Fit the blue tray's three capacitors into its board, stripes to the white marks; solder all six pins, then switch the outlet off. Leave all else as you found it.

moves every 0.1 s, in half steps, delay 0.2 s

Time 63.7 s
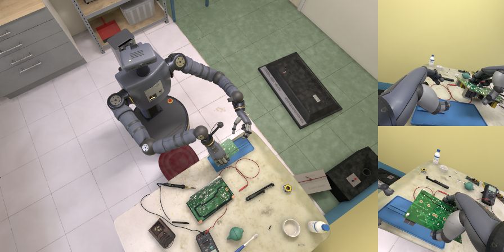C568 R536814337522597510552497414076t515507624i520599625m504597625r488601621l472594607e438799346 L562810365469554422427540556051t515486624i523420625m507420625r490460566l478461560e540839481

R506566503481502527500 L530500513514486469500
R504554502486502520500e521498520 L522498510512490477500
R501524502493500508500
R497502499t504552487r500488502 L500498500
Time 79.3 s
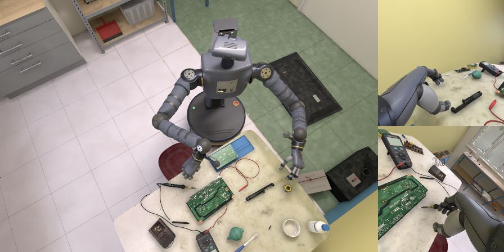C568 R495812309505600495431500428031t515524625i521570626m504570625r487571622l473573609e450790377 L617810309450567445475549583051t515486624i523420625m507420625r490460566l478461560e661835418

R498500501500498500500
hold
R500500500
hold
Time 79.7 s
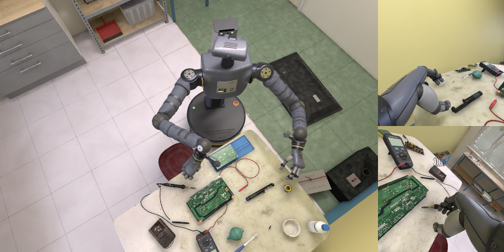C568 R495812309505600495431500427031t515524625i521570626m504570625r487571622l473573609e449790377 L617810309450567445475549583051t515486624i523420625m507420625r490460566l478461560e661835418

hold
L501498497507494496500 B500500500
L503498494514490492500
L503496489519486489500
L505498485523482487500
L507496484524480486500
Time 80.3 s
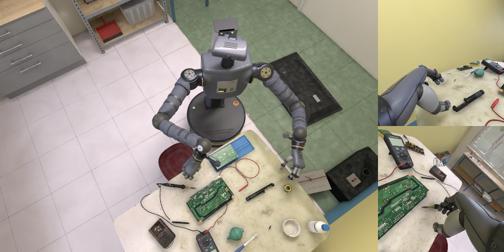C568 R495812309505600495431500427031t515524625i521570626m504570625r487571622l473573609e449790377 L618810308455572448473545585051t515486624i523420625m507420625r490460566l478461560e660832414

L505496485523480484500
L505496485523480484500
L505498485524480486500
L505498485526480485500
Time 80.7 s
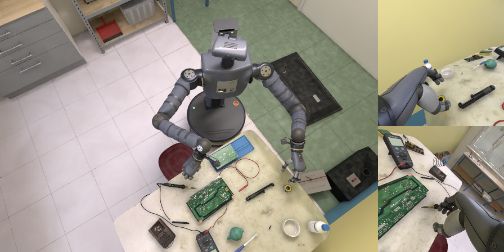C568 R495812309505600495431500427031t515524625i521570626m504570625r487571622l473573609e450790377 L619810305471585456464533587051t515486624i523420625m507420625r490460566l478461560e655825404

L505498485526480485500
L505496485524480486500
L506498483523482484500
L506500483523482484500
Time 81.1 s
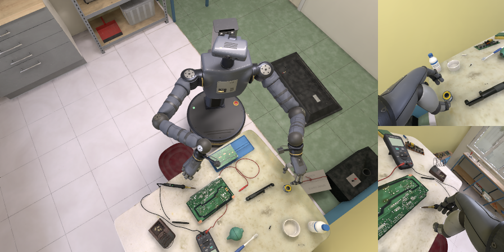C568 R495812309505600495431500427031t515524625i521570626m504570625r487571622l473573609e450790377 L622810302486594470454520586051t515486624i523420625m507420625r490460566l478461560e649816395

L506504483523482487500
L506522474517486490500
L508540465511490491500
L507550464
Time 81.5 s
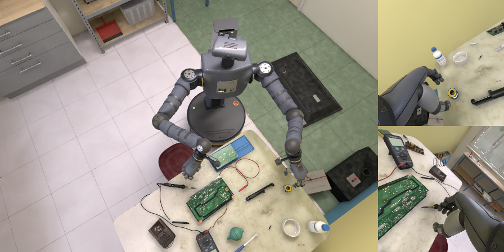C568 R495812309505600495431500427031t515524625i521570626m504570625r487571622l473573609e450790377 L623811299498599486444511582051t515486624i523420625m507420625r490460566l478461560e640808388

L504546467
L502528483
L500508496
L500500500
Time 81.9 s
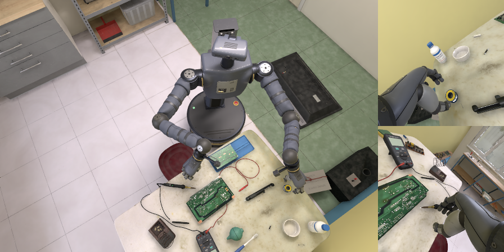C568 R495812309505600495431500427031t515524625i521570626m504570625r487571622l473573609e450790377 L625821292502599490442509581051t515486624i523420625m507420625r490460566l478461560e636809386

hold
hold
hold
L510530501501488502500
L517560502499476503500
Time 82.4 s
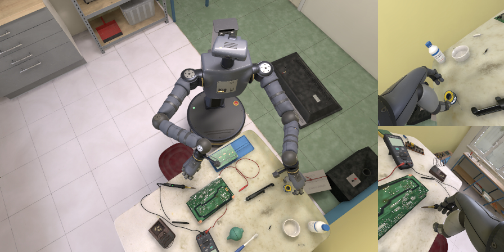C568 R495812309505600495431500427031t515524625i521570626m504570625r487571622l473573609e450790377 L625822292502599489442510581051t515486624i523420625m507420625r490460566l478461560e636809386

L514568501499478503500
L510558501500488500500t500495500i500504500m500504500
L504546502500494500500t500487500i500512500m500512500e504518507
L501536502t500488500m500512500
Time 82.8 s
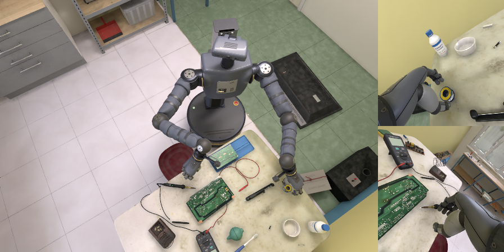C568 R495813309505600495431500427031t515524625i521570626m504570625r487571622l473573609e450790377 L628835292502599490431509572050t515485624i523420625m507421625r490460566l478461560e635816387

L500522500t500497500i500501500m500501500
Lt500492498i500500499m500502498r500500498l501500498
Lt501485496i499504498m499505497r500500497
Lt501484496i499507499m499508498l501500497
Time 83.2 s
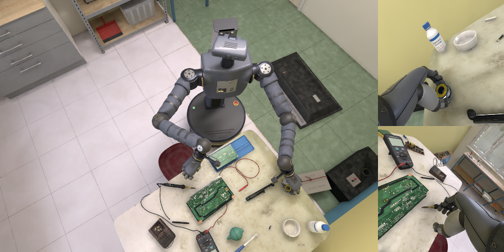C568 R495812309505600495431500427031t515524625i521570626m504570625r487571622l473573609e449790377 L628839292502599489430509571037t515478625i524427625m507426625r490460566l479461559e636817388

Lt501485497i499509499m500510498r500500497
Lr500500497l501500497
Lr500500497
Lt501484496i500507498r500500497l500500498
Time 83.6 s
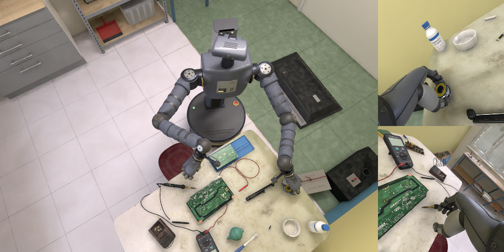C568 R495812309505600495431500427031t515524625i521570626m504570625r487571622l473573609e449790377 L628839292502599489430509571035t515477624i523428625m506427625r490460562l479461556e636817388

Lr500499497l500500498
hold
Li499507499r500499498l500499498
hold
L501496502
L501478502500502500500r499499499l500499499
L500454504497506499500
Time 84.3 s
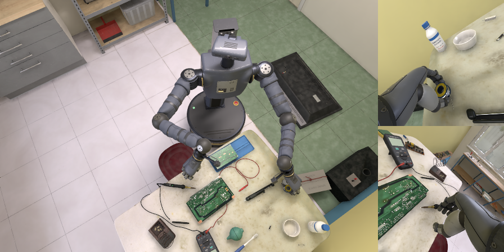C568 R495812309505600495431500427031t515524625i521570626m504570625r487571622l473573609e449790377 L628839292502599490430509571034t515477624i524428625m507427625r490459557l479460552e636817388

L497436518493516500500
L496432530487524501500r500499499l500499499
L498438536484530500500
L495446535484532500500
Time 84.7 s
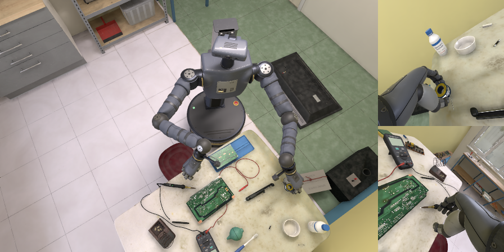C568 R495813309505600495431500427031t515524625i521570626m504570625r487571622l473573609e449790377 L627829294501599486436512576034t515477624i524428625m507427625r490458557l478459551e641816390

L491460533487534501500
L490474531487534501500e547508538
L489484529485532502500
L487490530485532502500
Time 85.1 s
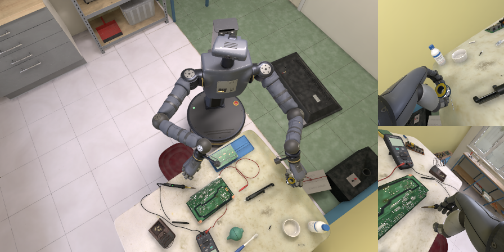C568 R495812309505600495431500427031t515524625i521570626m504570625r487571622l473573609e449790377 L626819301496597475457521588034t515477624i524428625m507427625r490457556l478458551e652818398

L487492530484532500500
L489492529484532500500
L489490529485534502500
L488490528485534502500
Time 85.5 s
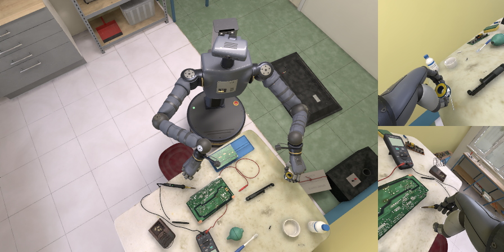C568 R495812309505600495431500427031t515524625i521570626m504570625r487571622l473573609e450790377 L623816308489593465479532592034t515477624i524428625m507427625r490457556l478458551e660822407

L488492528484532500500
L487492530484532500500
L487492530485532502500
L488492528485534502500
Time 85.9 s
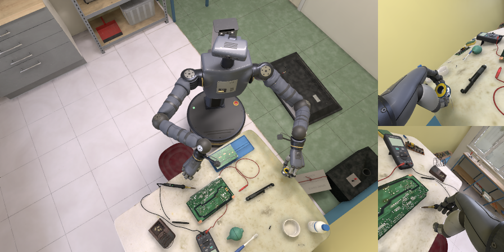C568 R495812309505600495431500427031t515524625i521570626m504570625r487571622l473573609e450790377 L620814314479588458502543590034t515477624i524428625m507427625r490457556l478458551e666824416

L488492528484534500500
L488492528484532500500
L488490528485532502500
L488492528485532502500
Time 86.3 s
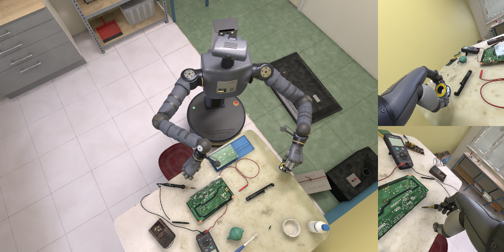C568 R495812309505600495431500427031t515524625i521570626m504570625r487571622l473573609e450790377 L616812320468583455523554581034t515477624i524428625m507427625r490457556l478458551e670825424

L490492527484532500500
L490492527484534500500
L488492528484534500500
L487492526484534500500
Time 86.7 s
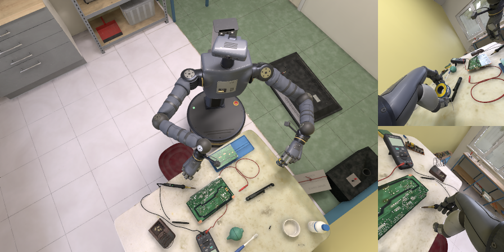C568 R495812309505600495431500427031t515524625i521570626m504570625r487571622l473573609e450790377 L614810326456577454541563566034t515477624i524428625m507427625r490457556l478458551e671827427

L487492526484534500500
L489490525487530501500
L493494516491518501500
hold
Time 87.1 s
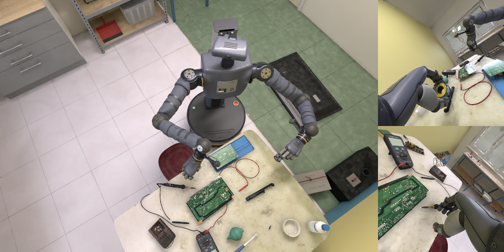C568 R495812309505600495431500427031t515524625i521570626m504570625r487571622l473573609e450790377 L611808331445572457555570546034t515477624i524428625m507427625r490457556l478458551e668832426

L498500501500502500500
hold
hold
B500500505
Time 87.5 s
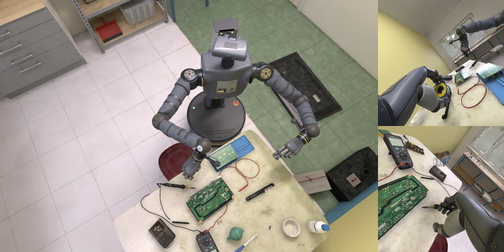C568 R495812309505600495431500427031t515524625i521570626m504570625r487571622l473573609e450790377 L610808333442570459557571541034t515477624i524428625m507427625r490457556l478458551e667832426

B500500514
B500500526
L504500502 B500500536
R504500500 B500500545
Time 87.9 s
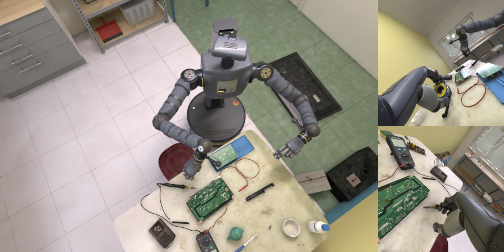C568 R500813308506600495433500425031t515524625i521570626m504570625r487571622l473573609e453790374 L613808335444571457556571543034t515477624i524428625m507427625r490457556l478458551e669832430

L503498501 B500500553
B500500560
L501500502 B500500566
R503498501 B500500572
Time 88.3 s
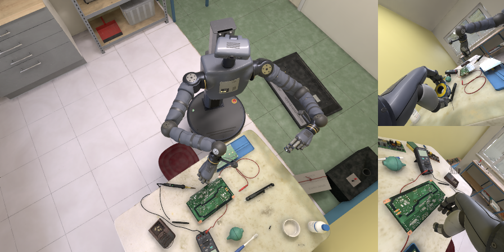C568 R524813303506600496445500417031t515524625i521570626m504570625r487571622l473573609e470790360 L633808346450571450550571550034t515477624i524428625m507427625r490457556l478458551e674832451

B500500576
L501498502 B500500578
B500500579
B501500579
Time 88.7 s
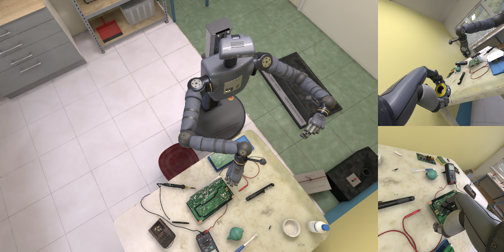C568 R562813303507600498465500406031t515524625i521570626m504570625r487571622l473573609e497790347 L658808369463571440537571560034t515477624i524428625m507427625r490457556l478458551e676832481

B501500578
L500500500 B500500575
B500500571
B500500565
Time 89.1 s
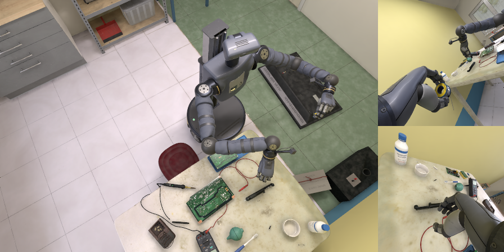C568 R602813312507600499488500401031t515524625i521570626m504570625r487571622l473573609e528790339 L680808399478571433522571567034t515477624i524428625m507427625r490457556l478458551e670832511

B500500558
R497500499 L499500498 B500500550
B500500542
B500500533
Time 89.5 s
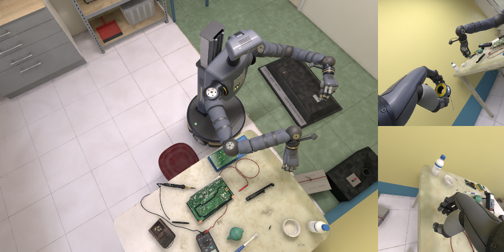C568 R631812326507600501507500400031t515524625i521570626m504570625r487571622l473573609e552790338 L691808426491570430509571570034t515477624i524428625m507427625r490457556l478458551e661832533

L499500498 B500500523
R498500497 B500500512
R495500496 L498500497 B499500505
R496500498 L498498497 B496500507
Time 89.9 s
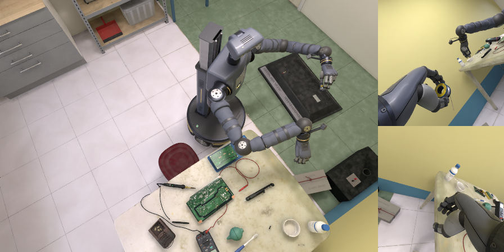C568 R644812335507600501516500401031t515524625i521570626m504570625r487571622l473573609e562790339 L695808440498570429502571570034t515477624i524428625m507427625r490457556l478458551e656832542

B489500514
B482499523
R499496505 B476499531
L499496505 B471499538
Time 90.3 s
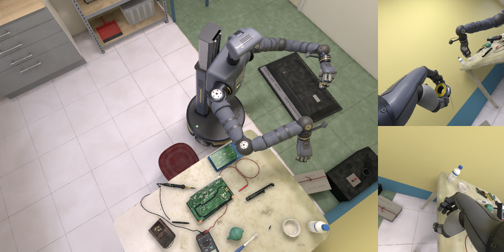C568 R645813339507600502519500402031t515524625i521570626m504570625r487571622l473573609e564790342 L693808445500571429500571571034t515477624i524428625m507427625r490457556l478458551e649832549

R500500500 B466499544
B460498552
R499498503 B455498559
L498498504 B452497564
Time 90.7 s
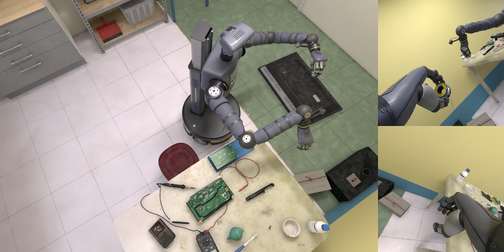C568 R650813359507600502531500405031t515524625i521570626m504570625r487571622l473573609e568790353 L683808471509571430491571570034t515477624i524428625m507427625r490457556l478458551e625832569

B448497569
R500500500 B445496573
R498498501 B442496576
B440495579
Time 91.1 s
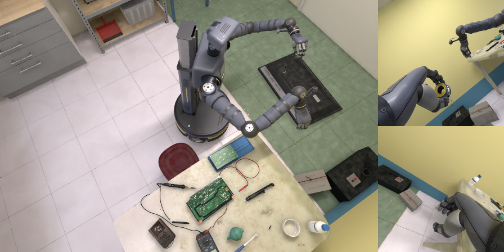C568 R651813392506600504550500413031t515524625i521570626m504570625r487571622l473573609e572790371 L661808509523571433477571567034t515477624i524428625m507427625r490457556l478458551e582832594

B439495580
L497498499 B439495580
B439495580
B439495580
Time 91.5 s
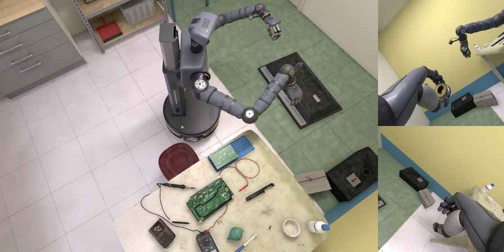C568 R643812433505600505570500428031t515524625i521570626m504570625r487571622l473573609e572790392 L624808548538570440462571559034t515477624i524428625m507427625r490457556l478458551e527832611

B440495578
B442495575
B444496573
B447496568
